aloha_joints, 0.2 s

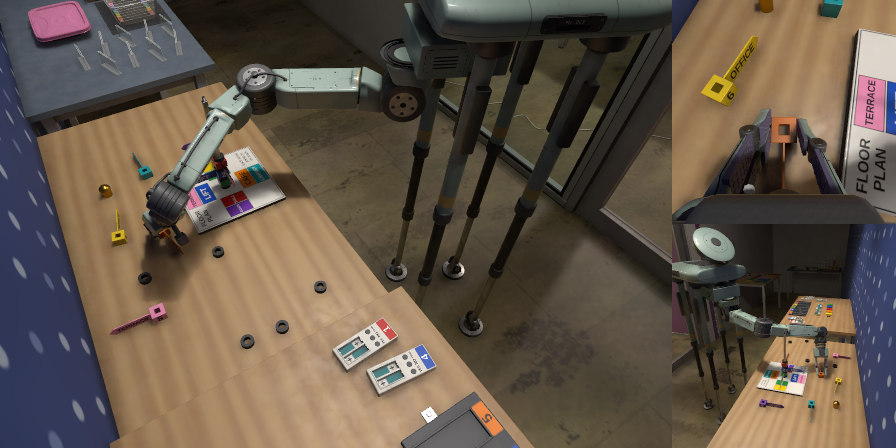R joints 11 92 -103 75 63 -92 115, 871 151 29, 37 -44 -82, -77 -64 0, 32. Torso joints 602. Base. Camera 485 966 944, -6 -65 -76, -100 9 0
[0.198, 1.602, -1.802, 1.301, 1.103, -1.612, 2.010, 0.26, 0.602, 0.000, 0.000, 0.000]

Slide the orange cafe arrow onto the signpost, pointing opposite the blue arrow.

[0.199, 1.602, -1.801, 1.302, 1.103, -1.612, 2.010, 0.19, 0.602, 0.000, 0.000, 0.000]
